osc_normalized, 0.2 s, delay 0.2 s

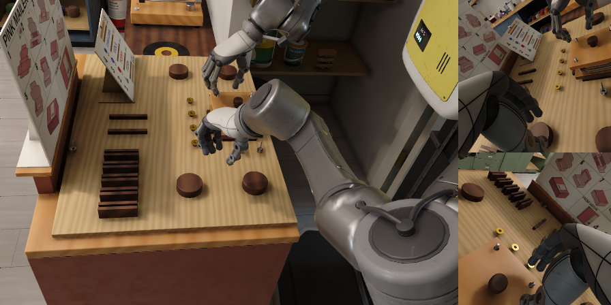R 498 -207 113, 0 0 -100, 93 37 0, 44, tips 14 21 134, 25 81 136, 7 80 135, -11 81 131. L 511 78 143, 2 -3 -100, -67 74 -4, 29, tips 15 -28 134, 25 -73 135, 6 -74 135, -11 -75 131. Base. Camera 581 695 735, -10 -72 -69, -99 3 11

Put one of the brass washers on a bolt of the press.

[0.160, -0.010, -0.102, 0.018, -0.017, 0.348, 0.15, 0.000, 0.000, 0.000, 0.000, 0.000, 0.000, 0.000, 0.000, 0.000, 0.000, 0.000, 0.000, 0.099, -0.257, -0.114, 0.008, -0.003, -0.001, 0.41, 0.000, 0.000, 0.000, 0.000, 0.000, 0.000, 0.000, 0.000, 0.000, 0.000, 0.000, 0.000, 0.000, 0.000, 0.000]
